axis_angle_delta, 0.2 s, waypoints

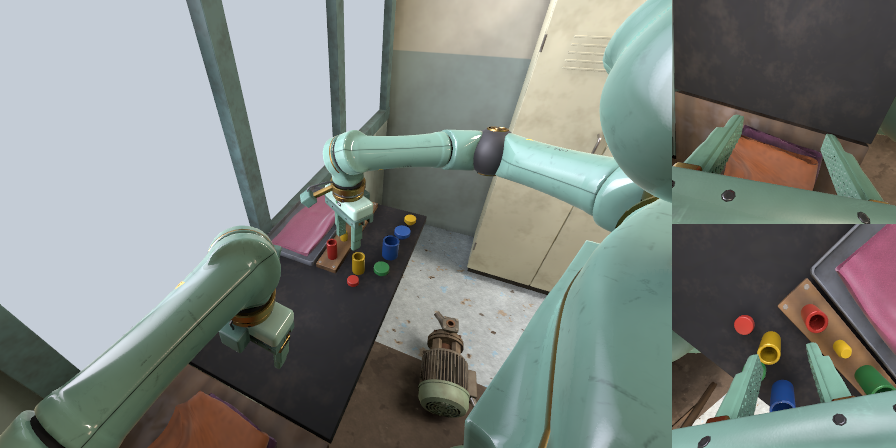R 550 -118 882, 1 1 -100, 99 -17 1, 46. L 458 182 908, 16 5 -99, -92 -35 -17, 80. Base. Camera 168 254 1377, 57 -50 -65, -69 -73 -4

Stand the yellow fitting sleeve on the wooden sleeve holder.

right position: -2.1 -0.6 -1.9; rotation: 0.20 0.97 0.11 0.7
left position: 0.0 0.0 0.0; rotation: -0.79 -0.20 -0.58 0.1
base: 0.0 0.0 0.0
